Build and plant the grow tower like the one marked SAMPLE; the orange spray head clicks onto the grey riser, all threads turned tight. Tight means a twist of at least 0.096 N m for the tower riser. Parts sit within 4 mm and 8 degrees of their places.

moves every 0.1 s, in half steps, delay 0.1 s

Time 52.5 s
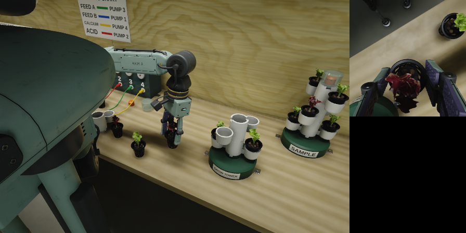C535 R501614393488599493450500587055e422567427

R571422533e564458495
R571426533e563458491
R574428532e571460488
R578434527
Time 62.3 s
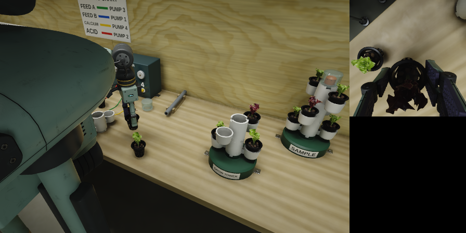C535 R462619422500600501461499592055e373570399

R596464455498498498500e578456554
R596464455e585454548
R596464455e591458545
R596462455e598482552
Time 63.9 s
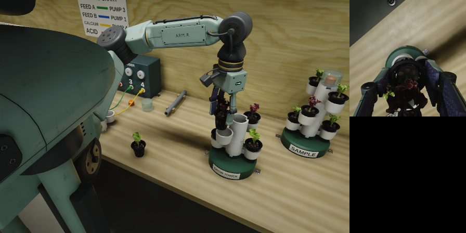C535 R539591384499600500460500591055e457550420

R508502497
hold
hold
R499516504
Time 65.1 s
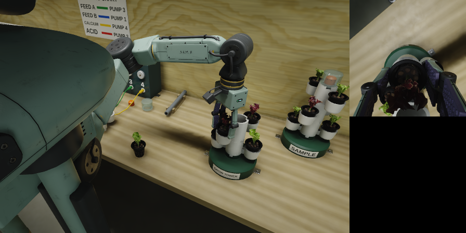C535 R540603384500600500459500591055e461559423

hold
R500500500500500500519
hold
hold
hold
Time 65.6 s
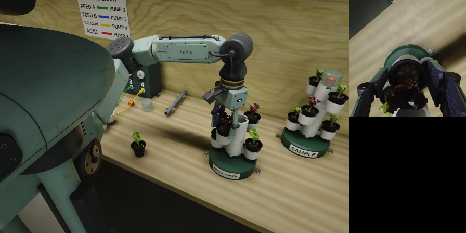C535 R540603384500600500459500591066e461559423

hold
hold
R500496500
R500480500e499484494
R500456500
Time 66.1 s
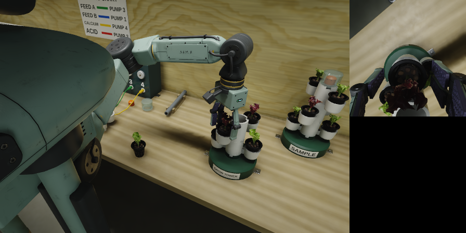C535 R540603384500600500459500591074e461559423

R500428500
R496410503502500500470
R485408521504496497500e481458483
R471422544505490495500
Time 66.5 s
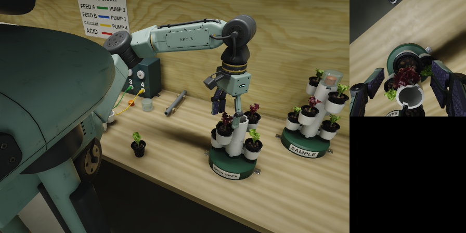C535 R540590384500600500459500591074e461553421

R455462567507482491500
R445502581508480488500
R442526587510478488500e404524521
R442532587510478488500e401526515
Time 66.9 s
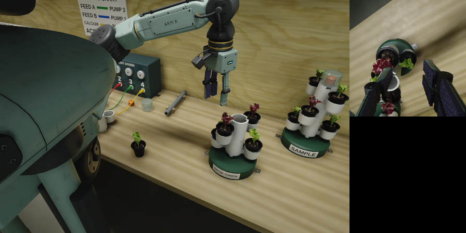C535 R532581396506600505449499586045e448550422

R442536585510478488500e404528508
R444540585510478488500e408534506
R445542582510478488500e413538501
R445546581510480490500e418538496
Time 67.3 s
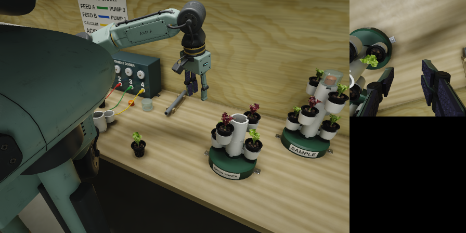C535 R520588415514598514436499577044e427556424

R444550579510478490500e422540493
R446554578512478490500e423542491
R448556576512478490500e429544488
R448562576512478490500e432544483
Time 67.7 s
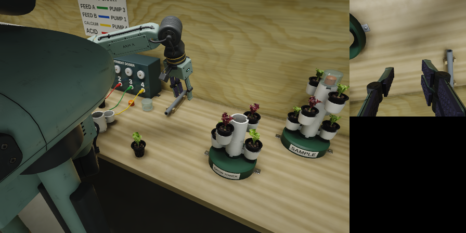C535 R509598431519595523425499566044e411565423

R450564574513478492500
R450566574515478491500
R453566569515478491500
R454564565513478492500
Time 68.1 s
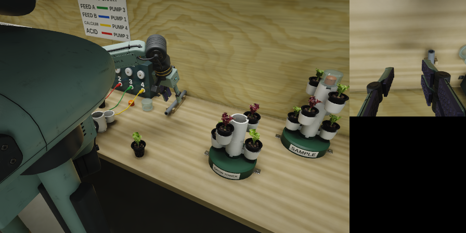C535 R498612447521591535415499553044e397575420

R461558555511482492500e462538482
R471544542509486494500e475522486
R484524523e486510492
Re498502498
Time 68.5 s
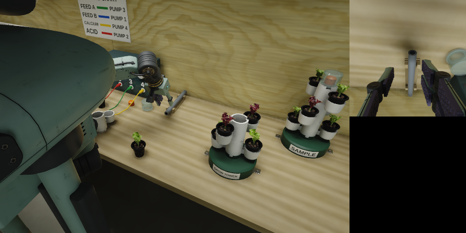C535 R490624459521587545409500541044e390583417

R500500500
hold
R500502502
R504512511
R508526523500502500500
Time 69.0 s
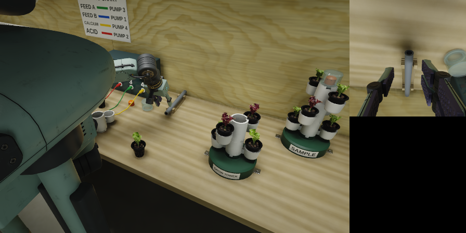C535 R490625460520587546409500541044e389583416

R512542532
R512552534500504500500
R508558525
R504558513e503526504
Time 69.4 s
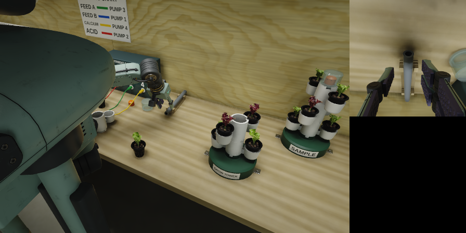C535 R492632466521587545409500542044e391588418

R501546504
R500532502
R500518500
R500506500
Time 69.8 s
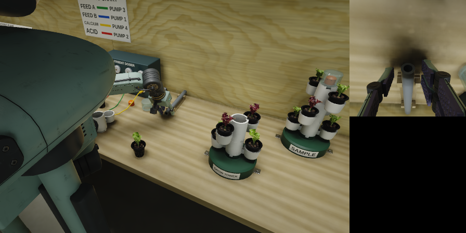C535 R493642468521587545410500543044e392593418

hold
R500500500500500500460
R500500500500500500460
R500500500500500500460
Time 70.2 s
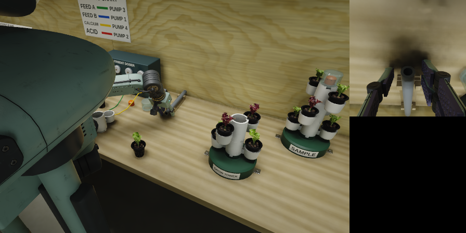C535 R493643468521587545410500543044e392593418

R500500500500500500461
hold
hold
hold
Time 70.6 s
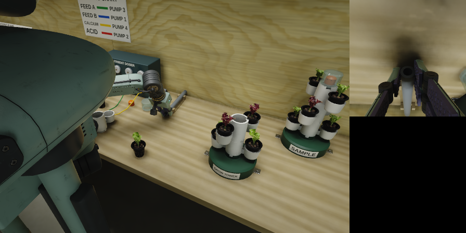C535 R493643468521587545410500543020e392593418

hold
hold
hold
R502476498
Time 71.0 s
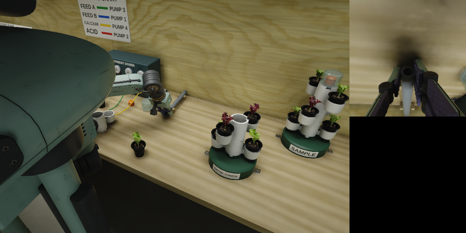C535 R493643468521587545410500543020e392593418

R503450495498498500500
R512422486492494501500
R520410474484488501500e533440517
R530412462476482502500
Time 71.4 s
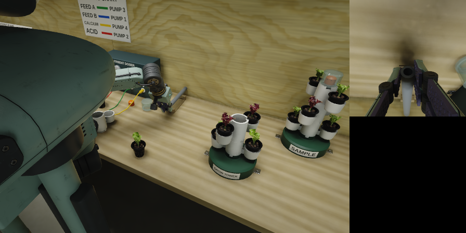C535 R493634467520588543409501541020e394589419

R537424453472480503500
R540434449470478505500
R540436449470478505500
R540438450470478503500e564456515
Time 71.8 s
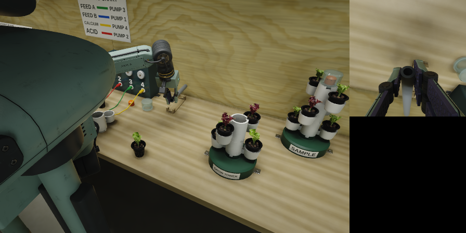C535 R500618457513595528404505527020e405578424

R542436450470478503500
R540436449470478503500
R540436449470478501500e555444499
R540436449469478499500e543442493
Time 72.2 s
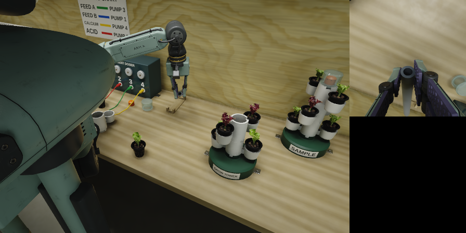C535 R509605447507599508401506510020e419570427

R542434448469478497500e546460496
R542438448471478497500e545480500
R542436448469478495500e540482499
R542436448471480495500
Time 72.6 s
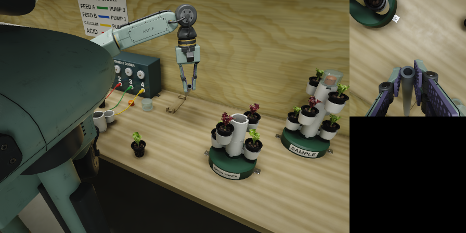C535 R517591436508599487401507492020e429561426

R542434448470478493500
R544434448470478491500
R542436450470478491500
R542436450470478491500
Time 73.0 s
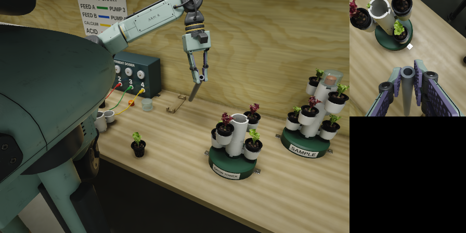C535 R526577425516593467403508475020e436558426

R542434448472478489500
R542434448471478487500
R542436450471480487500
R543436452471478487500e515514506
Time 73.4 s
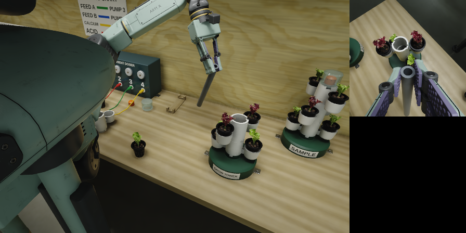C535 R534564414529583452409507458020e440557425

R542434450471478487500e518524509
R542434450471478487500e520528509
R542434450471478485500
R543436452473478484500
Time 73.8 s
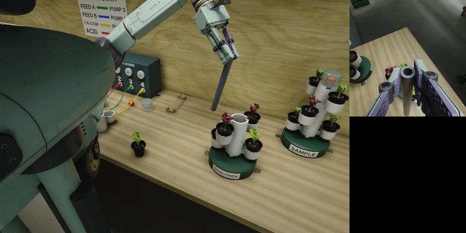C535 R543550403544569442418505444020e444560426

R539438455475478486500
R530450462480482487500
R522464474484488491500
R512480488
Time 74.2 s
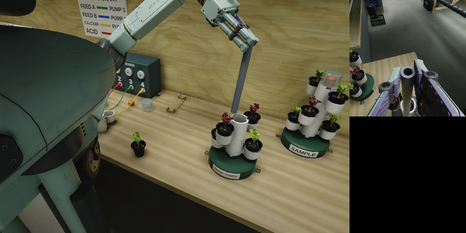C535 R551538394558554439427501432020e444561426

R504494497498498498500
hold
hold
R500520500
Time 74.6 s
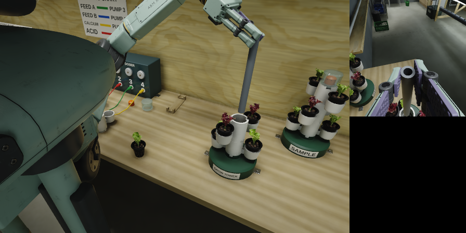C535 R552535392561550439429500429020e444561427

R502540500498500500500
R502560502
R502572500e478538512
R500580500
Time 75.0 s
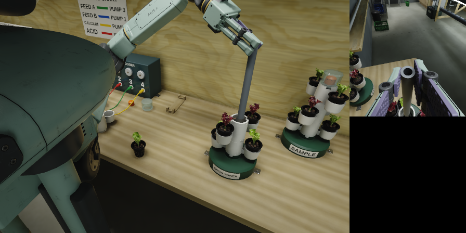C535 R553542392561549438429499429020e442566428

R498580500
R500580500
R500580500
R500576500
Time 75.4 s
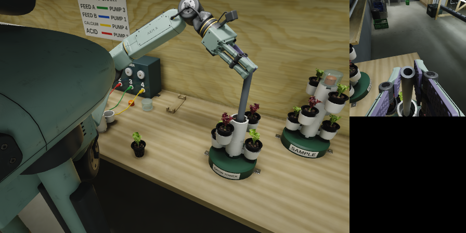C535 R553559392561549438429500429020e438576431

R500570500e482536503
R500554500
R498532500
R498514500
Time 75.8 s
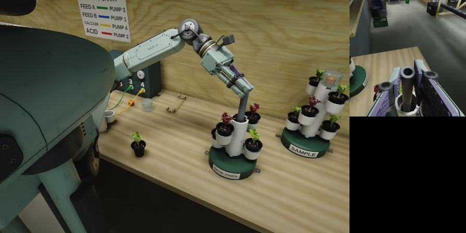C535 R553573392561549438429499429020e435584431

hold
R500500500
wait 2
R500504500
R500510500
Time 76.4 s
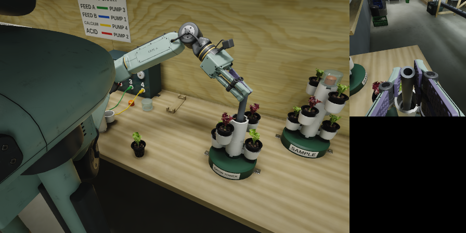C535 R553575392561549438429499429020e434585431

R500512500
R500512500
R500512500
R500512502
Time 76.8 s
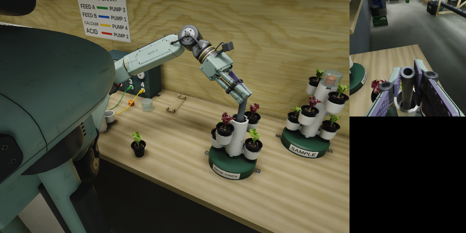C535 R553577392561549438429499429020e434586432

R500512500
R500508500
R500500500
hold
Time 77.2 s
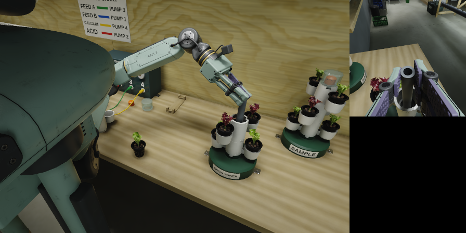C535 R553579392561549438429499429019e433588432

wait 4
R500500500500500500516
hold
hold
hold
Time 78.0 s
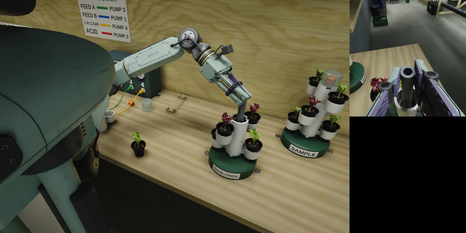C535 R553579392561549438429499429023e433588432

hold
hold
R500500500502500502500
R500502500510500509500
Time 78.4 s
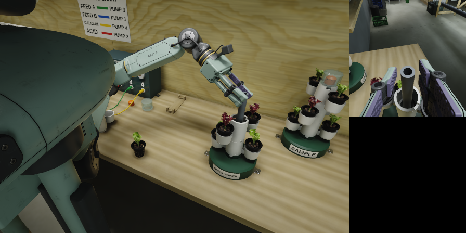C535 R553579392561549438429499429036e434588432

R502502498517500517500
R502504498522500525500
R502504498525500526500
R502506498527500528500
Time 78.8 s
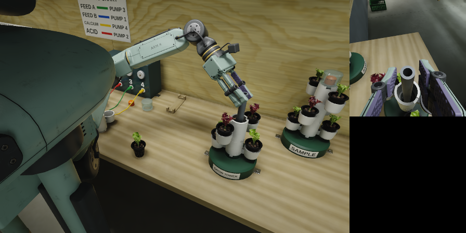C535 R553580392554564445429499429036e436579431

R502504498527500528500
R502502498527500528500
R502504500527500528500e540424473
R500504500527500526500
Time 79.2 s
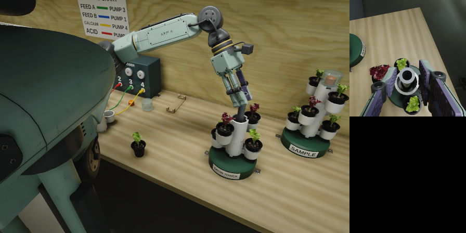C535 R553581391539583460429499429036e444563427

R500504498529500526500e550450473
R502502498529502527500e561470477
R502504500527500528500e567480478
R502504500527500528500e565482477
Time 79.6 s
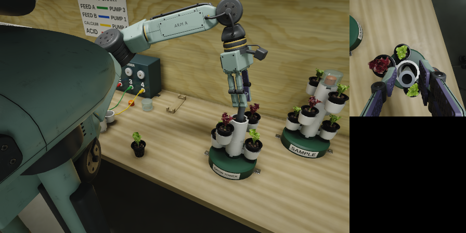C535 R553581391522595477429500430036e454552422

R500504498527500528500
R500500498527500526500
R500500500522500521500
R500500500514500512500
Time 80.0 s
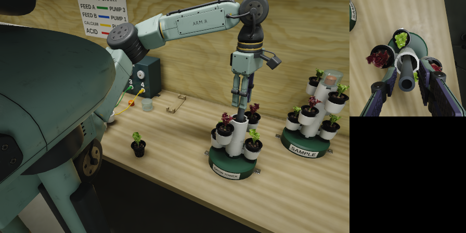C535 R553582391503600496429500429036e466547416

hold
hold
R502500500
R502500500500500500480
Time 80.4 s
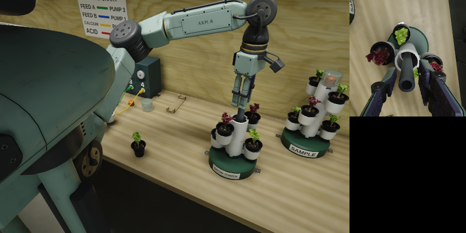C535 R553582391500600500429500429036e469545413

hold
hold
hold
hold
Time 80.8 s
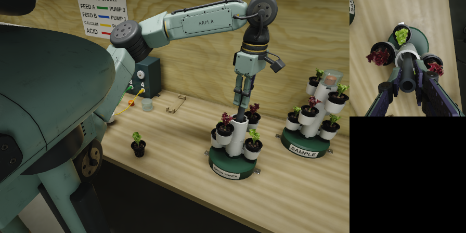C535 R554582391500600500429500429019e469545413

hold
R500500500500508500500
R500500500500544500496
R500500500500584500500
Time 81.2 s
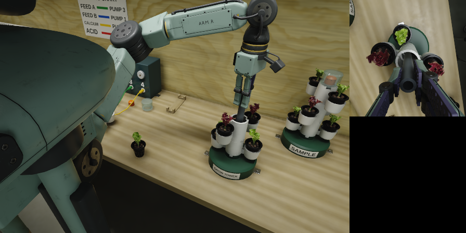C535 R554582391500600500426500433019e469545413

R500500498500606500500e514532512
R500500498500610500500
R500500500500612500500e514528510
R500500500500610500500
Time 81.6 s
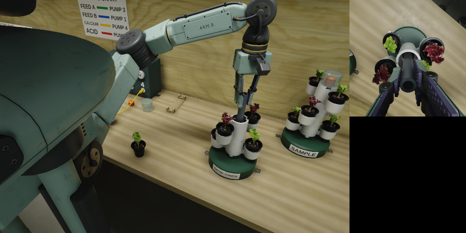C535 R554582391500600500400500501019e472551416

R500500500500608500500
R500500500500610500500e506510501
R500500500500612500500e500496498
R500500500500610500500
